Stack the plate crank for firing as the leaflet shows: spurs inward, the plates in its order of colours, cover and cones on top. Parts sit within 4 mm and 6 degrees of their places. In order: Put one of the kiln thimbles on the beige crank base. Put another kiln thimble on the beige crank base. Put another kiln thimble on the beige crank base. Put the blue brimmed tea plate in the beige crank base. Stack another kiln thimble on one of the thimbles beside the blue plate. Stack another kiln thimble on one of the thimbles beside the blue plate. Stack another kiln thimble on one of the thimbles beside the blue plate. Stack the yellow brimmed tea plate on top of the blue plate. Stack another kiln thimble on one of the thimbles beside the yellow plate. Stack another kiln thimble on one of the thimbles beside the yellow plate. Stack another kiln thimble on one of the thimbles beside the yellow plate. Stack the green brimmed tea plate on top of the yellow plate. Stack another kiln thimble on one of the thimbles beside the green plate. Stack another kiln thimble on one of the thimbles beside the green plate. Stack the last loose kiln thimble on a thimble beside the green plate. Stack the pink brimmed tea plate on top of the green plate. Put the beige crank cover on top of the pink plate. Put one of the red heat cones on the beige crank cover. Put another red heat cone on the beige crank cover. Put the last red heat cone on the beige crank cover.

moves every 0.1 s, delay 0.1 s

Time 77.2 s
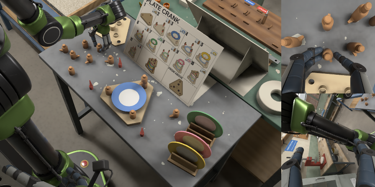C556 R449651304423532555551584521126t500425646i512574647m488574647e447702316 L444785508484597480420499559027t500522646i512478647m488478647e409701453

Lt500494500i500505500m500505500
Lt500499500i500506500m500505500
Lt500497499i500502499m500502499
Lt500493497i500505498m500504498
Lt500488495i500507497m500506497
Lt500488495i500508497m500508497
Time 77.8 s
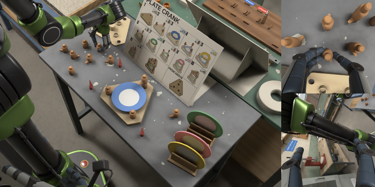C556 R449651304423532555551584521126t500425646i512574647m488574647e447702316 L444785508484597480420499559019t500518646i512482647m488482647e409701453

Li500509497
L499498500
L499496500
L499491499500501500500
L500484497500504500500
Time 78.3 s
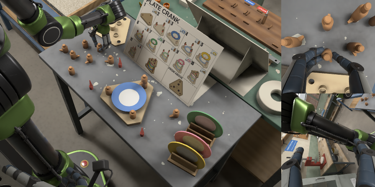C556 R449651304423532555551584521126t500425646i512574647m488574647e447702316 L444785508484597480420499559017t500516645i512482647m488482646e409701452

L501477492500509500500
L502472486500515500500
L504471478500520500500
L505474470500523500500
L507478465499525500500
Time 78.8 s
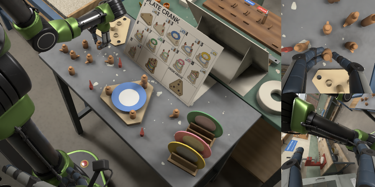C556 R449651305423532555551584521126t500425646i512574647m488574647e447702316 L445777504481597482428499570017t500516645i512482647m488482646e404703447

L507482463499525500500
L508484462499526500500
L508486461499526500500
L508487461500526500500
L507488462500525500500
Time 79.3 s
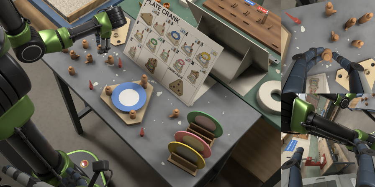C556 R449651304423532555551584522126t500425646i512574647m488574647e447702316 L448769490476597489457499590017t500516645i512482647m488482646e395705437

L507488462499525500500
L507488463499526500500
L507489463499526499500
L507489463499526499500
L506490463499526499500
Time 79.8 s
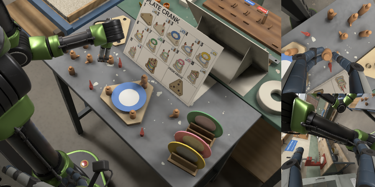C556 R449651304423532555551584522126t500425646i512574647m488574647e447702316 L452764475473596499492499600017t500516645i512482647m488482646e386705432

L506490464499526500500
L506492464499526500500
L506492464499525500500
L506493464499525500500t500491497m500509497
L507494465499525500500
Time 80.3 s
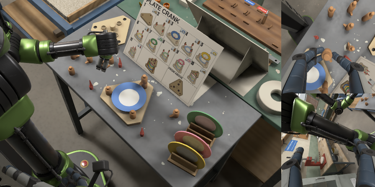C556 R449651304423532555551584522126t500425646i512574647m488574647e447702316 L455761460475596508529500596017t500516645i512482647m488482646e378705432

L506497466499526500500
L506501467499526499500
L504507471499525499500
L503514476499522500500
L501517484500518500500
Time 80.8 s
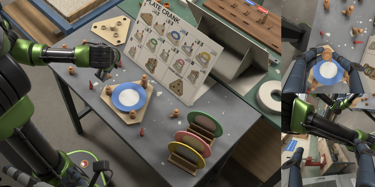C556 R449651304423532555550584522126t500425646i512574647m488574647e447702316 L459760447479597516560500580017t500516645i512482647m488482646e374704434

L500517491500512500500
L500512496
L499507498
L499503499499501499500
hold
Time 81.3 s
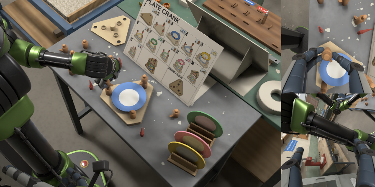C556 R449651304423532555551584522126t500425646i512574647m488574647e447702316 L460766442482596519573500568017t500516645i512482647m488482646e373704436

hold
L499499501
hold
L500501501499500500500
L500503501499501499500
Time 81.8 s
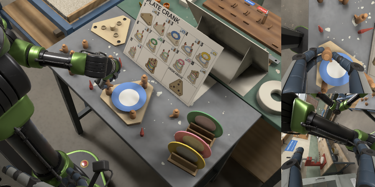C556 R449651304423532555551584522126t500425646i512574647m488574647e447702316 L460766442482597519573500568017t500516645i512482647m488482646e372704436

L500506501498501499500
L500509501
L499510501
L499510500499501500500
L499509500
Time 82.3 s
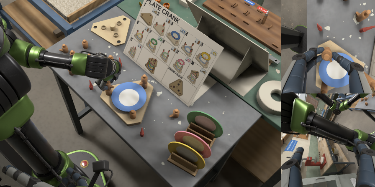C556 R449651304423532555551584522126t500425646i512574647m488574647e447702316 L460769443483597517574501568017t500516645i512482647m488482646e372704435

L499507500i500510496
hold
hold
hold
hold
L499500501t500495499i500505499m500504499
